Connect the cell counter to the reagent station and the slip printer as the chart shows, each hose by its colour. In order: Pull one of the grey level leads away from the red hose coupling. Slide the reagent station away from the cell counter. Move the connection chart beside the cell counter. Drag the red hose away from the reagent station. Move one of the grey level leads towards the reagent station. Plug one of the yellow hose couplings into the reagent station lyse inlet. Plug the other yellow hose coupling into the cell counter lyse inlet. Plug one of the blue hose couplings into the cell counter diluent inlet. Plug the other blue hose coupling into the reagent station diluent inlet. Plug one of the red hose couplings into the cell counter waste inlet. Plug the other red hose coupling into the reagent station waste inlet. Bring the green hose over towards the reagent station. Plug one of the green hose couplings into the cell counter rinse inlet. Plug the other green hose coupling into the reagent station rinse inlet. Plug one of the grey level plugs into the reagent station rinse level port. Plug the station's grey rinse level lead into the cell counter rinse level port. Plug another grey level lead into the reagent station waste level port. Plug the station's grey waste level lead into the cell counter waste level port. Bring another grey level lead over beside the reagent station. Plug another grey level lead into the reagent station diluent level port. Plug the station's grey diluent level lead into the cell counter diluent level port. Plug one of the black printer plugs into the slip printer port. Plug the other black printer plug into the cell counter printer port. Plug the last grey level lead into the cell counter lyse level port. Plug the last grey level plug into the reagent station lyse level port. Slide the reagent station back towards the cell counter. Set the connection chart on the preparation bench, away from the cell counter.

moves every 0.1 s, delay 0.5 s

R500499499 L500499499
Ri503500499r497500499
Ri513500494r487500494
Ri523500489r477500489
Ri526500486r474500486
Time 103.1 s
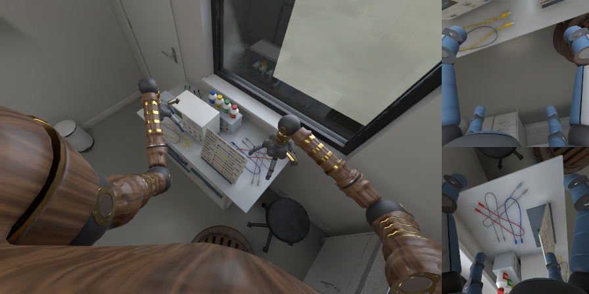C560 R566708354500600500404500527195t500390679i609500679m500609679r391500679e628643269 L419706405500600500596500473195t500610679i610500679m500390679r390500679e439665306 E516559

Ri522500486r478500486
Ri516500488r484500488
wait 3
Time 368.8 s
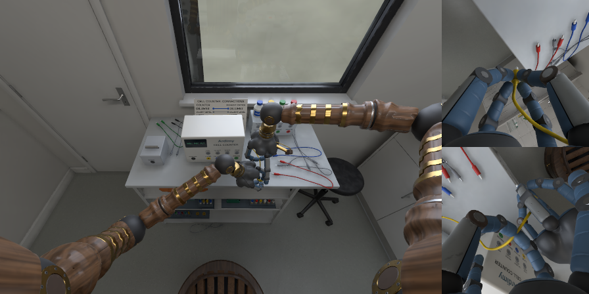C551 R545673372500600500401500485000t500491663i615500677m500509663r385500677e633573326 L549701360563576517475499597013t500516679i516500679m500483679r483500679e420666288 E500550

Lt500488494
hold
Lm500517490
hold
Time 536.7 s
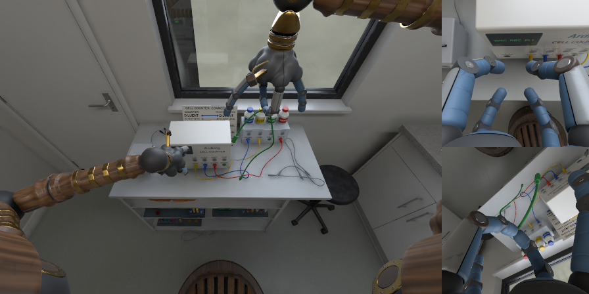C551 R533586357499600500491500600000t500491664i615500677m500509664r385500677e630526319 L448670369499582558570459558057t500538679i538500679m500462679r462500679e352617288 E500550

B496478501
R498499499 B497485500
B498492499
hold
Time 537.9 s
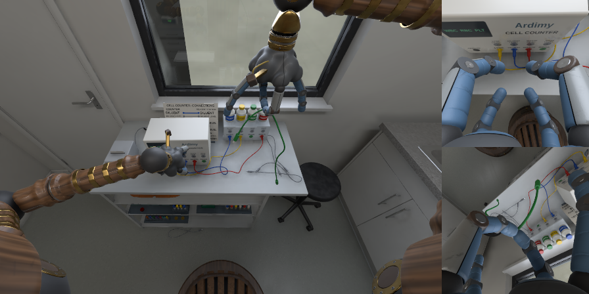C551 R534586357500600500491500600000t500491664i615500677m500509664r385500677e631526319 L448670369499582558570459558057t500538679i538500679m500462679r462500679e353617287 E500550

hold
hold
hold
hold
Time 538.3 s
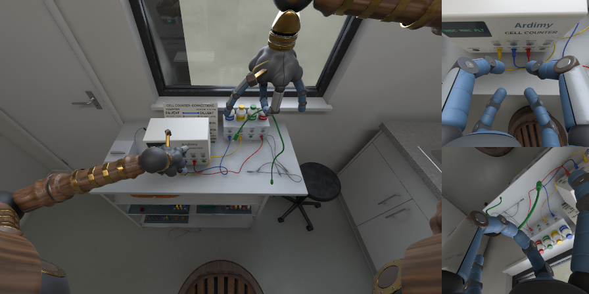C551 R534586357500600500491500600000t500491664i615500677m500509664r385500677e631526319 L448670369499582558570459558057t500538679i538500679m500462679r462500679e353617287 E500550

hold
hold
hold
hold
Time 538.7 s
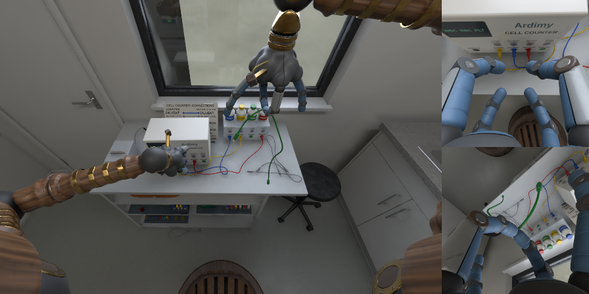C551 R534586357500600500491500600000t500491664i615500677m500509664r385500677e631526319 L448670369499582558570459558057t500538679i538500679m500462679r462500679e353617287 E500550

hold
hold
hold
hold
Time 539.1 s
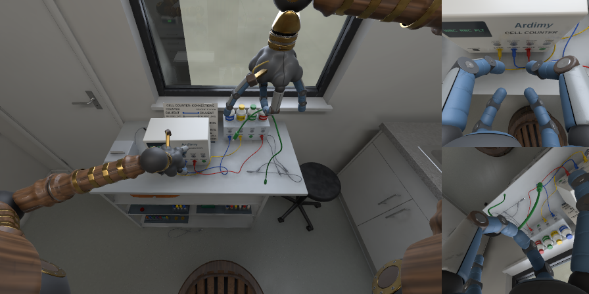C551 R534586357500600500491500600000t500491664i615500677m500509664r385500677e631526319 L448670369499582558570459558057t500538679i538500679m500462679r462500679e353617287 E500550

hold
hold
hold
hold
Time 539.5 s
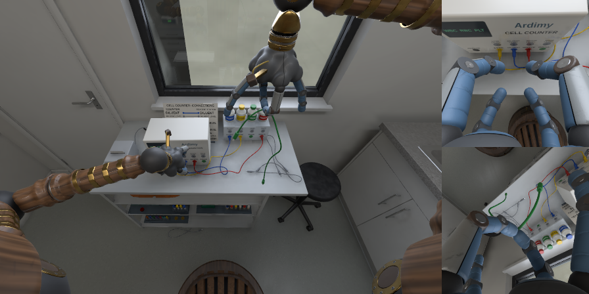C551 R534586357500600500491500600000t500491664i615500677m500509664r385500677e631526319 L448670369499582558570459558057t500538679i538500679m500462679r462500679e353617287 E500550

hold
hold
hold
hold
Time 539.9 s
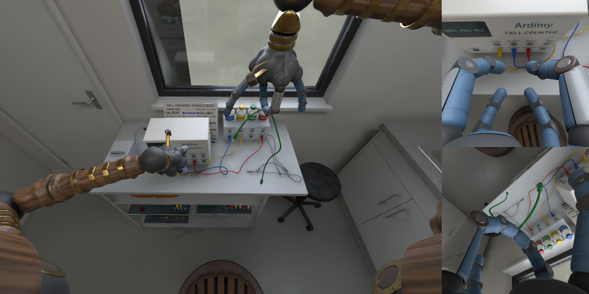C551 R534586357500600500491500600000t500491664i615500677m500509664r385500677e631526319 L448670369499582558570459558057t500538679i538500679m500462679r462500679e353617287 E500550

hold
hold
hold
hold
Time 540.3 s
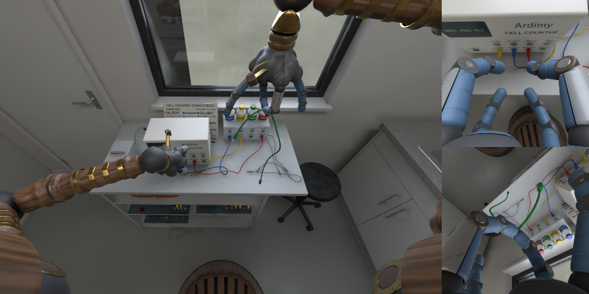C551 R534586357500600500491500600000t500491664i615500677m500509664r385500677e631526319 L448670369499582558570459558057t500538679i538500679m500462679r462500679e353617287 E500550

hold
hold
hold
hold
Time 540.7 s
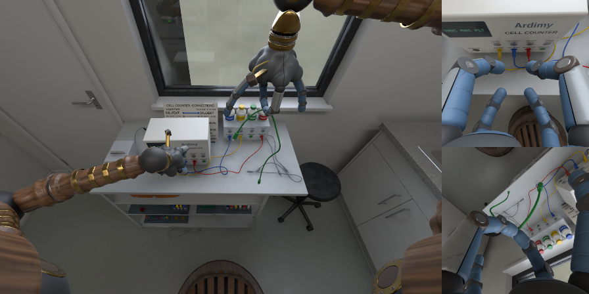C551 R534586357500600500491500600000t500491664i615500677m500509664r385500677e631526319 L448670369499582558570459558057t500538679i538500679m500462679r462500679e353617287 E500550

hold
hold
hold
hold
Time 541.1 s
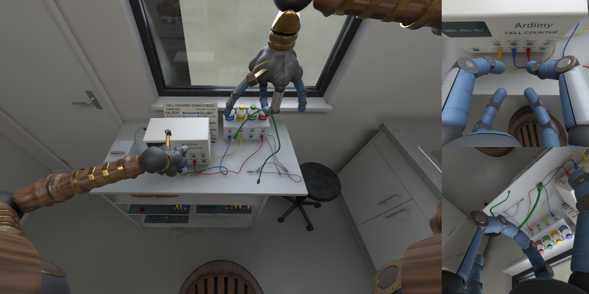C551 R534586357500600500491500600000t500491664i615500677m500509664r385500677e631526319 L448670369499582558570459558057t500538679i538500679m500462679r462500679e353617287 E500550

hold
hold
hold
hold
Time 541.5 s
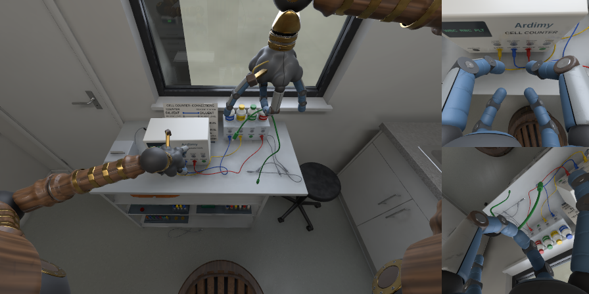C551 R534586357500600500491500600000t500491664i615500677m500509664r385500677e631526319 L448670369499582558570459558057t500538679i538500679m500462679r462500679e353617287 E500550

hold
hold
hold
hold
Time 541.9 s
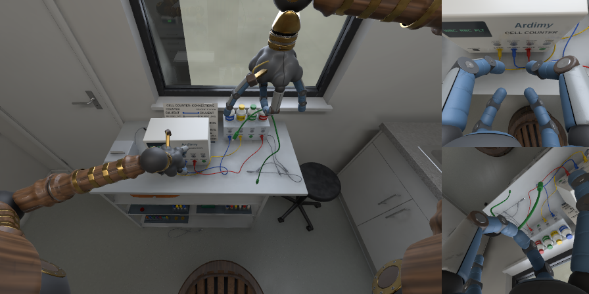C551 R534586357500600500491500600000t500491664i615500677m500509664r385500677e631526319 L448670369499582558570459558057t500538679i538500679m500462679r462500679e353617287 E500550

hold
R498500511
R495500525500501500500
R492501536500502500500
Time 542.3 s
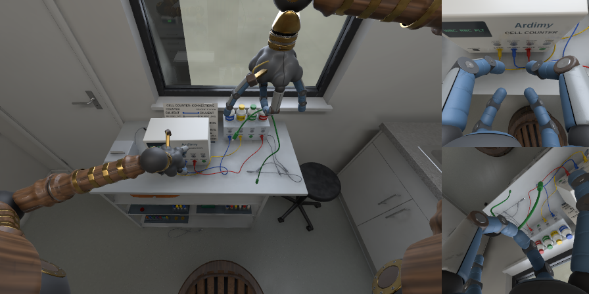C551 R534586357500600500491500600000t500491664i615500677m500509664r385500677e631526319 L448670369499582558570459558057t500538679i538500679m500462679r462500679e353617287 E500550

R490502542500502500500e478504519
R490502545501502500500e476503519
R491503545502503500500e475506520
R492505543e475509520
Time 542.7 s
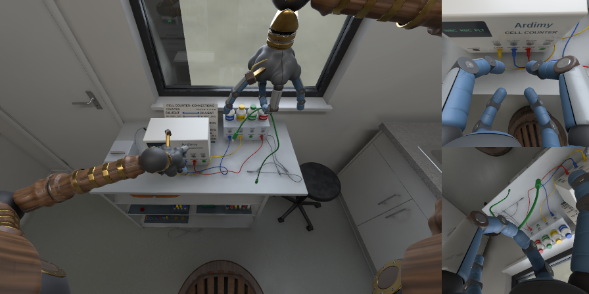C551 R532586363500600500491500600000t500491664i615500677m500509664r385500677e628527322 L448670369499582558570459558057t500538679i538500679m500462679r462500679e353617288 E500550

R493508543501502500500e474510519
R493513542501502500500e473512519
R494517542502502500500e474515519
R497522539502502500500e477518517
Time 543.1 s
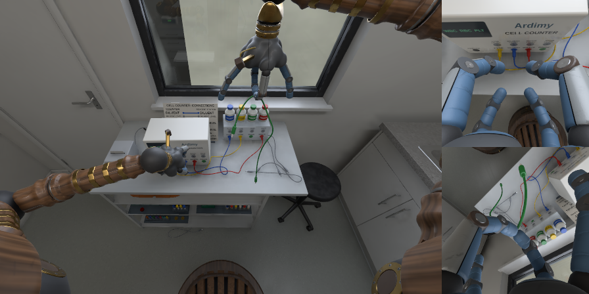C551 R528588382500600499495501600000t500491664i615500677m500509664r385500677e618529330 L448671369499582558570459558057t500538679i538500679m500462679r462500679e353617287 E500550

R501527535e482521514
R509532527502501500500e491522510
R517535519e500521506
R524538509e511520500
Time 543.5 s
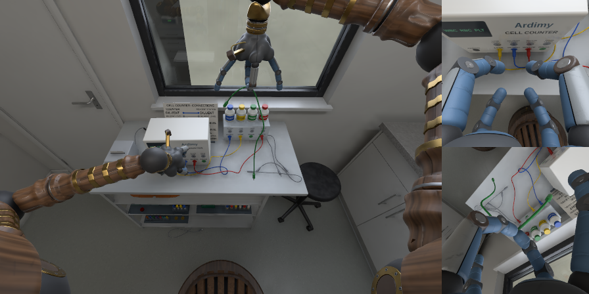C551 R524593401500600499498501600000t500491664i615500677m500509664r385500677e607534338 L448670368499582558570459558057t500538679i538500679m500462679r462500679e353617287 E500550

R528538499
R528537491
R525537485
R521536479500500500500e522517491
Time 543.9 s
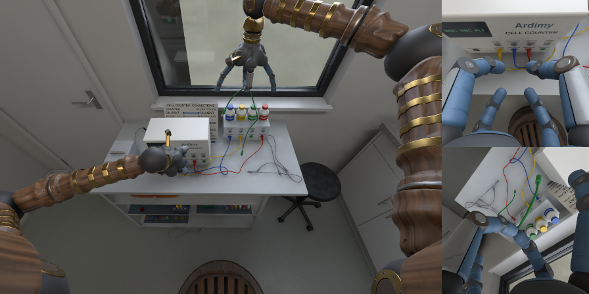C551 R527607414500600499499501600000t500491664i615500677m500509664r385500677e604542342 L448670368499582558570459558057t500538679i538500679m500462679r462500679e353617287 E500550

R517536475e521515490
R512534471e520517490
R507535469e517518491
R501534469
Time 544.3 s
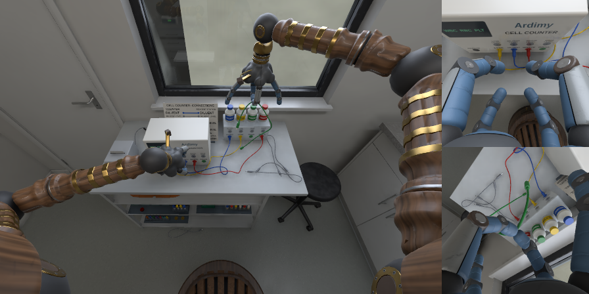C551 R538624412500600500499500600000t500491664i615500677m500509664r385500677e614551339 L448670368499582558570459558057t500538679i538500679m500462679r462500679e353617287 E500550

R496534469
R489533469500499500500
R483532470e498516502
R479530471499498500500
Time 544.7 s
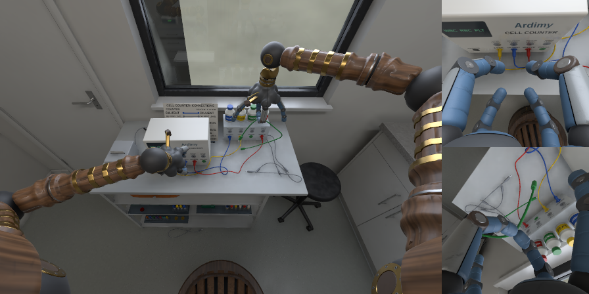C551 R544640400500600500499500600000t500491664i615500677m500509664r385500677e624557333 L448671368499582558570459558057t500538679i538500679m500462679r462500679e353617287 E500550

R476530473
R474530475500498500500
R472530477e482518511
R470530481500498500500
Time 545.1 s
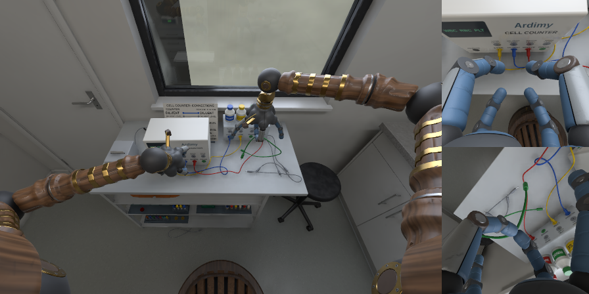C551 R539655388500600501498499600000t500491664i615500677m500509664r385500677e626565332 L448670369499582558570459558057t500538679i538500679m500462679r462500679e353617287 E500550

R469530483
R471532486500498501500
R476536488e478524508
R488540491e483524504
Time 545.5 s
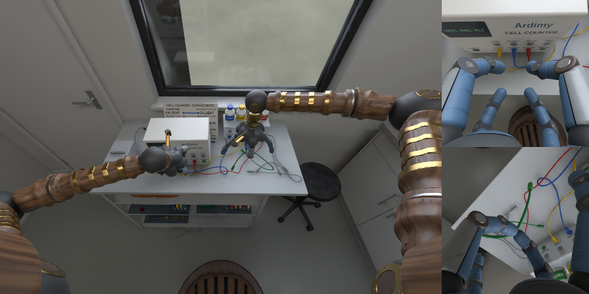C551 R528669377500600500496500600000t500491664i615500677m500509664r385500677e621572336 L448670369499582558570459558057t500538679i538500679m500462679r462500679e353617287 E500550

R500543493501499500500e491526499
R510544495501498501500e501525494
R517542497
R522541498
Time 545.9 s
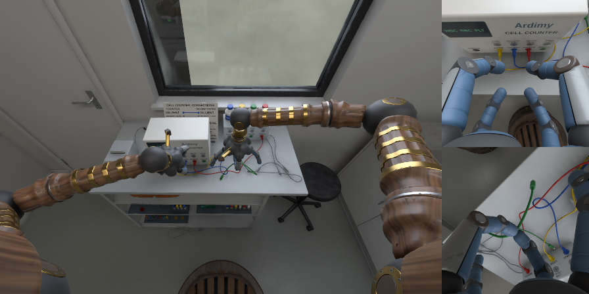C551 R516684371500600500493500600000t500491664i615500677m500509664r385500677e611582340 L448670369499582558570459558057t500538679i538500679m500462679r462500679e353617287 E500550

R524540498500500500500e508521489
R525537498e508517490
R524534500e508516490
R519527499
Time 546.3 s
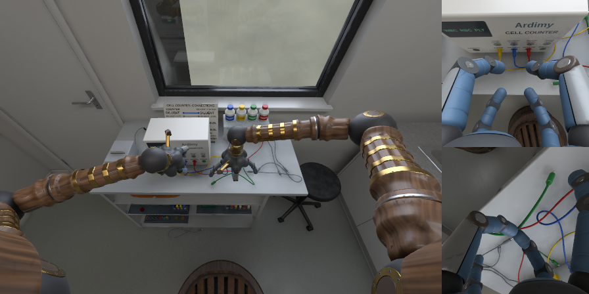C551 R518703369500600500491500600000t500492664i615500677m500509664r385500677e610593338 L448670368499582558570459558057t500538679i538500679m500462679r462500679e353617287 E500550

R514518499
R508509499
hold
hold
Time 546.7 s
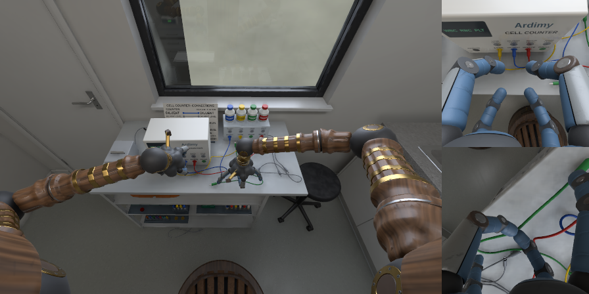C551 R527719369500600500491500600000t500492664i615500677m500509664r385500677e613600335 L448670369499582558570459558057t500538679i538500679m500462679r462500679e353617287 E500550

hold
hold
Rr499500500 L502495500
Rt500504495i508500496m500493493r491500496 L502491501
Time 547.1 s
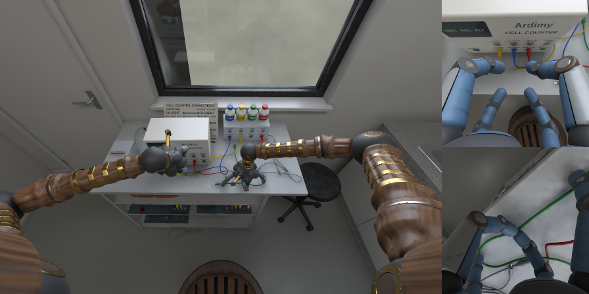C551 R532725369501600500491500600000t500492664i615500677m500509664r385500677e615604332 L448670369499582558570459558057t500538679i538500679m500462679r462500679e353617288 E500550

Rt500494498i511500495m500504497r479500489 L502488502
R502499499t500488499i523500487m500512499 L503485503
R501488499t500487500i518500489m500514500r478500486 L504481504
R499476499t500491501i516500489m500511502r486500490e505486502 L504479505
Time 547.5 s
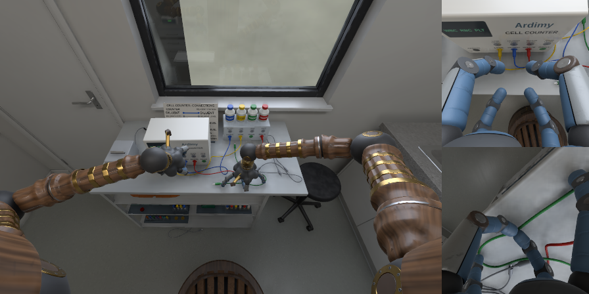C551 R532725369501600500491500600000t500492664i616500677m500509664r385500677e615604332 L448670369499582558570459558057t500538679i538500679m500462679r462500679e353617288 E500550

R490466498t500497500i510500492m500505501r490500491e500481507 L503477505e504493512
R479461498500501500500i508500493r493500494e493484510 L503477505
R466465498500502500500i504500496e482489514 L503478505
R457473498500503501500r495500496e472493517 L503479506
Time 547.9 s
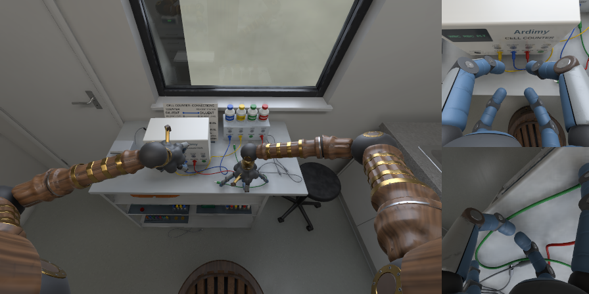C551 R532724369500600500491500600016t500481662i635500666m500517662r365500667e616603332 L449664370499582558570459558057t500538679i538500679m500462679r462500679e353614291 E500550

R453479497i503500497r498500498e466498518 L503482505
R452482497500502500500i503500497e463501517 L502486503
R452486496500503500500i503500497e462502515 L502489502
R455490496500502501500i503500497r498500498e462503513 L502491501
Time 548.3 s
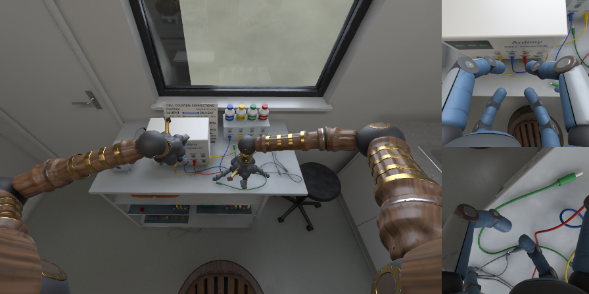C551 R524709369500600500493499600024t500478662i644500659m500522663r356500659e613596336 L450654373499582558570459558057t500538679i538500679m500462679r462500679e354610296 E500550

R470502497500501501500i503500497e473507507
R486511498i503500497r497500497
R498510499 L502499499
Ri503500497
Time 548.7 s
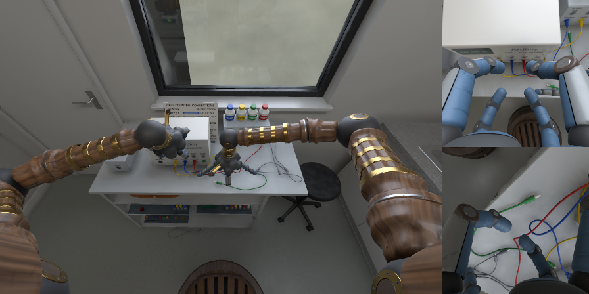C551 R503701367499600500497500600024t500478662i642500661m500522663r356500660e598595343 L451648375499582558570459559057t500538679i538500679m500462679r462500679e356607299 E500550

Ri503500497r496500496
Ri503500497
Ri503500497
hold
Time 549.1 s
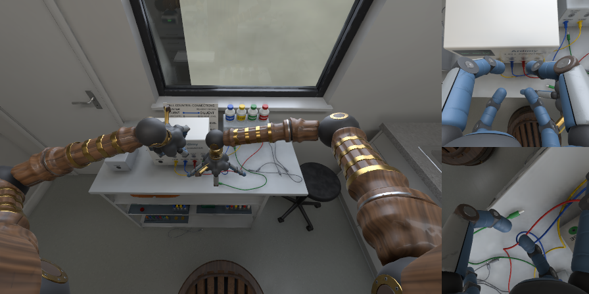C551 R494703367499600500498500600024t500478662i640500663m500522663r357500660e591598344 L452647375499582558570459558057t500538679i538500679m500462679r462500679e356606300 E500550

R500500500i505500496
Ri506500495 L500499498
R501499500
Ri505500496
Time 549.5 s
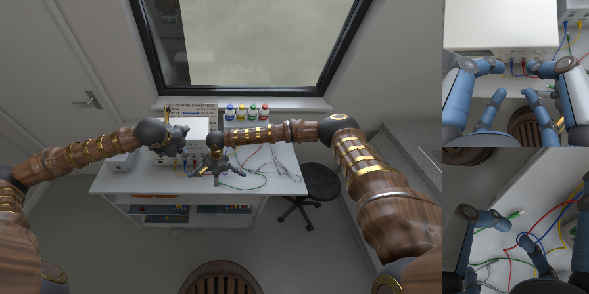C551 R494704367499600500498500600024t500478662i637500665m500522663r357500660e591598344 L452647375499582558570459558057t500538679i538500679m500462679r462500679e356606300 E500550

Ri505500496
Ri505500496
R501504500500502500500i503500497
R500512503500504500500
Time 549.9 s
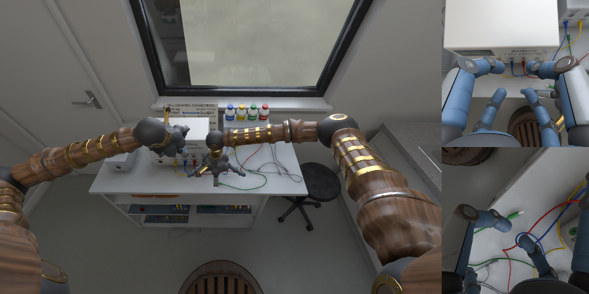C551 R494704367499600500498500600024t500478662i640500663m500522663r357500660e591598344 L451647375499582558570459558057t500538679i538500679m500462679r462500679e355606300 E500550

R498521505500506500500
R498530508500510499500e486518497
R498536508500512499500e483521496
R498537506501511500500e484523495
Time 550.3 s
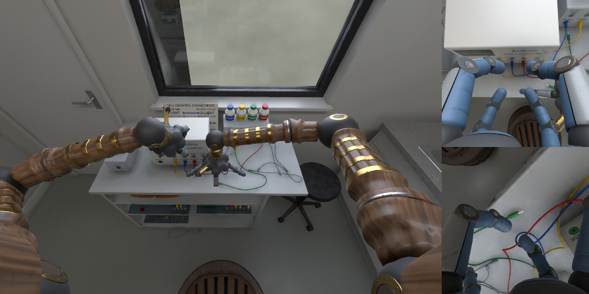C551 R494704368499600500499500600024t500478662i644500659m500522663r357500660e591599344 L451647375499582558570459558057t500538679i538500679m500462679r462500679e355606300 E500550

R500532502501508500500e489521494 L495501497
R501523499e492515495 L485504494501499499500
R501513499 L478510488502498497500
R500505498 L476519481502498496500
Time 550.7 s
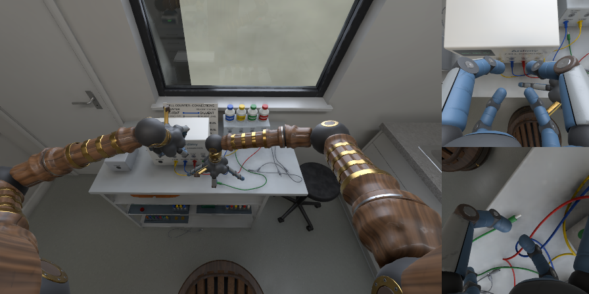C551 R493717371500600499513501599024t500478662i646500658m500522663r357500660e585606343 L451647375499582558570459558057t500538679i538500679m500462679r462500679e355606300 E500550

L490525475503497496500e484504468
L514528474503496495500e499510489
Rm500499500 L533528475503496495500e515528502
L542526477503497494500e525538505
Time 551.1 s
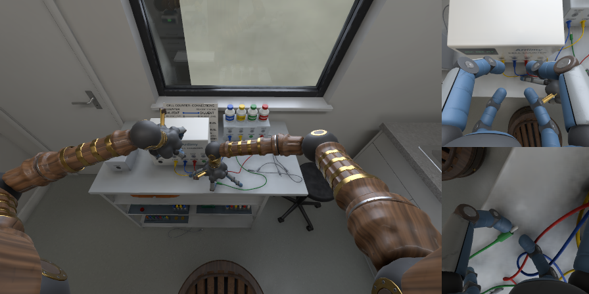C551 R492728372500600500520500598024t500478662i646500658m500522663r357500660e582613340 L445649373500581559568457559057t500538679i538500679m500462679r462500679e351608291 E500550

R502500500 L544524477503496494500e527541504
L543523477503496494500e530541504
L543522478503496493500e532539503
L545521480503496493500e534538502
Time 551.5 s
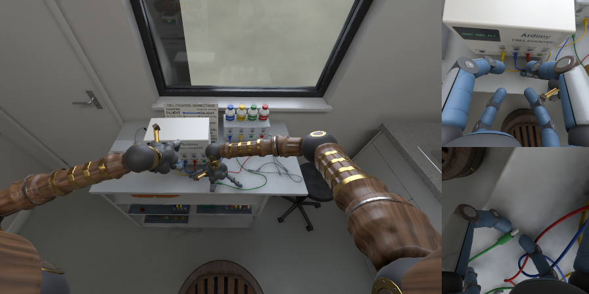C551 R493728372500600500520500598024t500478662i646500658m500522663r357500660e582613341 L449661363503578563562449560057t500538679i538500679m500462679r462500679e351616283 E500550

Rm499501501 L546520481504496493500e537536502
L548519482504497493500e538534501
Rm500501500 L548517484503497493500e540533500
L549515485503497493500e543531498
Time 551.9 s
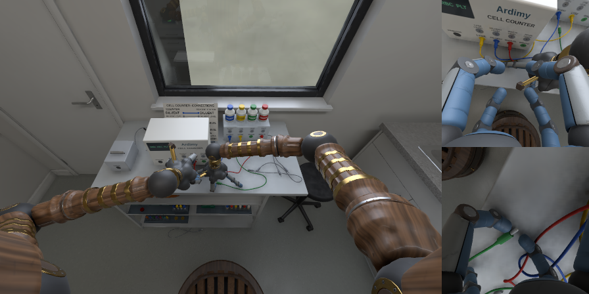C551 R493728372500600500520500598023t500478662i646500658m500521663r357500660e582613341 L467671354507574567553441561057t500538679i538500679m500462679r462500679e363633284 E500550

L550513487503497494500e545530497
L551510489503497494500e547528496
Rm499500500 L551508491503497494500e548526494
L551507491502498494500e547524491
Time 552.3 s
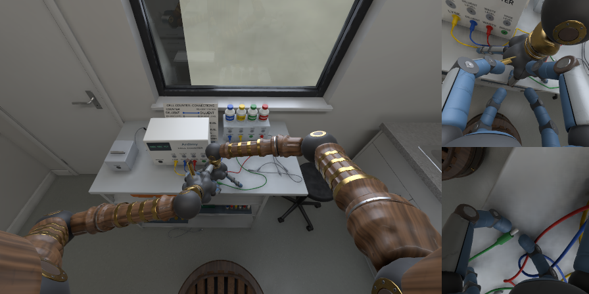C551 R492728372500600500520500598023t500478662i646500658m500522663r357500660e582613341 L488680347510570571542432560057t500538679i538500679m500462679r462500679e380649284 E500550

L544506493502499495500e541520489
L533504495502499497500e531514491
L520502497e518507495
Le505501498
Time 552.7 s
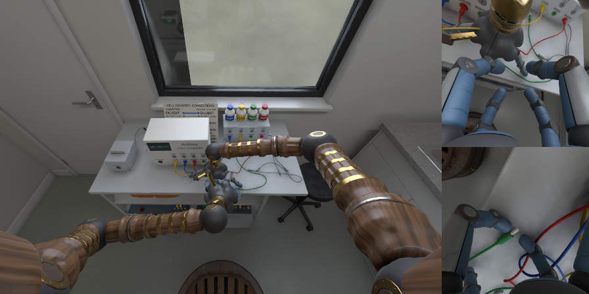C551 R492729372500600500520500598024t500478662i646500658m500522663r357500660e581613341 L510685343513566574533427559057t500538679i538500679m500462679r462500679e401662283 E500550

hold
L499500499
hold
Rt500504500m500495500r497500497 L500499499
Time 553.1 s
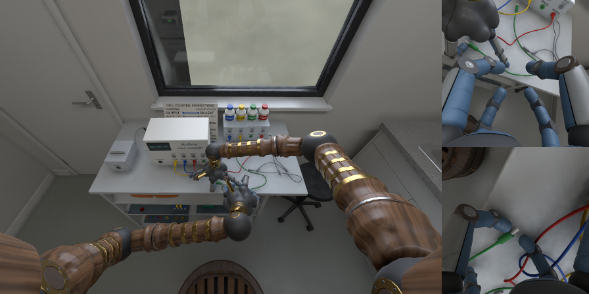C551 R492728372500600500520500598024t500478662i646500658m500522663r357500660e581613341 L525687341514564576528424559057t500538679i538500679m500462679r462500679e415669278 E500550

hold
Rt500504500m500495500
Rt500505500m500495500r497500497
Rm500495500
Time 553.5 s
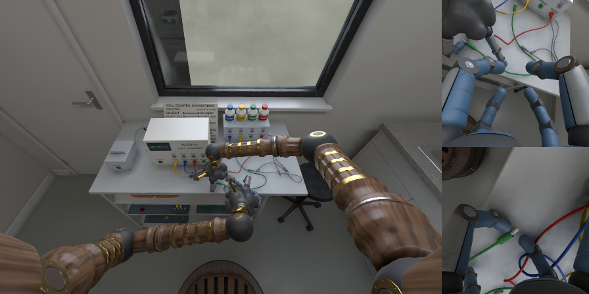C551 R492729372500600500520500598024t500478662i646500658m500522663r357500660e581613341 L525688341514564576528424558057t500538679i538500679m500462679r462500679e415669278 E500550

Rt500505500m500495500
Rt500505501m500495500
Rm500495500
Rt500499500m500495500
